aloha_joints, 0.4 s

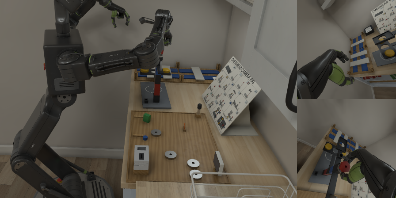R joints 104 23 -77 83 101 -75 -1, 507 7 1190, 1 -5 -100, 44 90 -4, 35, tips 15 22 124, 24 72 126, 6 71 125, -10 40 61, -21 39 56. L joints 109 86 -60 123 87 -95 39, 372 378 1247, 17 2 -99, -98 -8 -17, 60, tips 15 -10 124, 24 -84 126, 6 -85 126, -10 -40 66, -21 -39 59. Torso joints 451. Base. Camera 5 -1378 1667, 28 84 -46, 96 -28 5
[1.900, 1.504, -1.044, 2.141, 1.514, -1.657, 0.675, 0.62, 0.015, -0.010, 0.124, 0.024, -0.084, 0.126, 0.006, -0.085, 0.126, -0.010, -0.040, 0.066, -0.021, -0.039, 0.059, 1.823, 0.398, -1.349, 1.441, 1.756, -1.301, -0.020, 0.36, 0.015, 0.022, 0.124, 0.024, 0.072, 0.126, 0.006, 0.071, 0.125, -0.010, 0.040, 0.061, -0.021, 0.039, 0.056, 0.451, 0.000, 0.000, 0.000]

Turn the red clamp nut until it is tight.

[1.898, 1.506, -1.046, 2.139, 1.512, -1.653, 0.672, 0.62, 0.015, -0.010, 0.124, 0.024, -0.085, 0.126, 0.006, -0.085, 0.126, -0.010, -0.040, 0.066, -0.021, -0.039, 0.059, 2.006, 0.336, -1.550, 1.624, 1.415, -1.409, 1.047, 0.20, 0.017, 0.038, 0.121, 0.022, 0.061, 0.124, 0.006, 0.064, 0.123, -0.010, 0.041, 0.057, -0.021, 0.040, 0.052, 0.452, 0.000, 0.000, 0.000]
